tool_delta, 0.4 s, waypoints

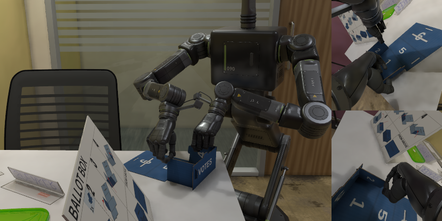R 6 420 877, 13 99 -8, -51 0 -86, 0, tips 18 38 106, 20 51 105, 6 45 63, -10 43 56, -22 42 51. L 122 428 983, -5 100 -1, 62 3 79, 19, tips 16 -18 107, 18 -61 108, 6 -44 74, -10 -40 66, -22 -39 60. Base. Camera 483, 0 27 96, 100 0 0

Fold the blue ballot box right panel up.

R499498506501499500500t503512495i504486488m500499501r500500500l501499501 L490496498496500499496t500500500i501508500m500500500r500500500l500500500 B500500500
